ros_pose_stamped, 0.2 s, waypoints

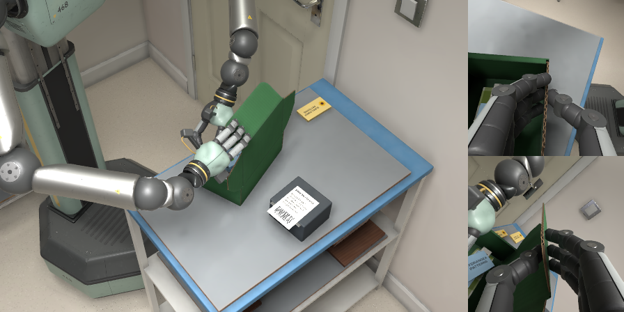R 586 -1 1038, 6 100 -4, 60 0 80, 0, tips 0 -8 145, 23 7 146, 0 7 146, -23 8 146. L 471 11 868, 1 -70 -71, -100 -2 0, 0, tips 0 8 144, 23 -3 146, 0 -7 147, -23 -8 146. Base. Camera 1091 -815 2137, -33 53 -78, 85 53 0
right_pose: {position: {x: 0.5855, y: -0.0013, z: 1.0375}, orientation: {x: -0.248, y: -0.677, z: -0.664, w: 0.199}}
right_gripper: {position: 0.0000}
right_thumb: {thumb_x: 0.0000, thumb_y: -0.0083, thumb_z: 0.1446}
right_index: {index_x: 0.0230, index_y: 0.0066, index_z: 0.1464}
right_middle: {middle_x: 0.0000, middle_y: 0.0075, middle_z: 0.1465}
right_ring: {ring_x: -0.0230, ring_y: 0.0078, ring_z: 0.1458}
left_pose: {position: {x: 0.4713, y: 0.0105, z: 0.8684}, orientation: {x: 0.659, y: -0.650, z: 0.271, w: 0.265}}
left_gripper: {position: 0.0000}
left_thumb: {thumb_x: 0.0000, thumb_y: 0.0084, thumb_z: 0.1443}
left_index: {index_x: 0.0230, index_y: -0.0029, index_z: 0.1464}
left_middle: {middle_x: 0.0000, middle_y: -0.0071, middle_z: 0.1469}
left_ring: {ring_x: -0.0230, ring_y: -0.0076, ring_z: 0.1462}
base: {forward: 0.0000, left: 0.0000, turn_left: 0.000}

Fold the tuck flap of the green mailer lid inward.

right_pose: {position: {x: 0.5871, y: -0.0009, z: 1.0391}, orientation: {x: -0.274, y: -0.669, z: -0.653, w: 0.226}}
right_thumb: {thumb_x: 0.0000, thumb_y: -0.0091, thumb_z: 0.1442}
right_index: {index_x: 0.0230, index_y: 0.0065, index_z: 0.1461}
right_middle: {middle_x: 0.0000, middle_y: 0.0085, middle_z: 0.1465}
right_ring: {ring_x: -0.0230, ring_y: 0.0091, ring_z: 0.1458}
left_pose: {position: {x: 0.4719, y: 0.0106, z: 0.8686}, orientation: {x: 0.656, y: -0.649, z: 0.276, w: 0.268}}
left_thumb: {thumb_x: 0.0000, thumb_y: 0.0094, thumb_z: 0.1444}
left_index: {index_x: 0.0230, index_y: -0.0039, index_z: 0.1464}
left_middle: {middle_x: 0.0000, middle_y: -0.0082, middle_z: 0.1470}
left_ring: {ring_x: -0.0230, ring_y: -0.0086, ring_z: 0.1462}
base: {forward: 0.0001, left: 0.0000, turn_left: 0.000}
